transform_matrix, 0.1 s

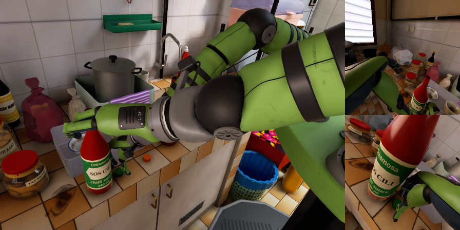R 735 79 36, 4 -2 -100, 91 -41 4, 47, tips 15 10 146, 23 71 143, 6 71 143. L 685 253 335, 33 -56 -76, -93 -33 -16, 118, tips 15 27 141, 23 -110 144, 6 -110 144. Camera 571 583 607, 1 -84 -55, -99 -7 9
right matrix: 0.410 0.911 0.036 0.735 0.912 -0.409 -0.018 0.079 -0.001 0.040 -0.999 0.036; gripper: 0.047; thumb: 0.015 0.010 0.146; index: 0.023 0.071 0.143; middle: 0.006 0.071 0.143
left matrix: 0.160 -0.931 0.329 0.685 -0.758 -0.330 -0.563 0.253 0.633 -0.159 -0.758 0.335; gripper: 0.118; thumb: 0.015 0.027 0.141; index: 0.023 -0.110 0.144; middle: 0.006 -0.110 0.144

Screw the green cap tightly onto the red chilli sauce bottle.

right matrix: 0.409 0.912 0.033 0.735 0.912 -0.409 -0.015 0.079 -0.001 0.036 -0.999 0.020; gripper: 0.037; thumb: 0.015 0.014 0.146; index: 0.023 0.067 0.143; middle: 0.006 0.067 0.143
left matrix: 0.159 -0.931 0.329 0.685 -0.759 -0.328 -0.563 0.252 0.632 -0.160 -0.758 0.335
